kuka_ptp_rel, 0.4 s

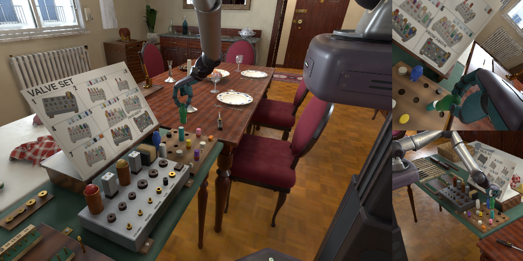R joints 4 83 -41 84 -53 -48 64, 575 -241 196, 1 0 -100, 100 -1 1, 16, tips 15 32 124, 23 63 125, 6 64 125, -10 41 57, -21 41 52. Torso joints 962. Base. Camera 183 541 558, 34 -81 -49, -92 -40 2

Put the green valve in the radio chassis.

PTP_REL {A1 -11.38, A2 -4.65, A3 2.63, A4 10.97, A5 9.02, A6 3.11, A7 -4.45}
GRIP(1.7)
SET_ring({ring_x -0.5, ring_y 1.9, ring_z -1.5})
SET_torso({t1 0.8})
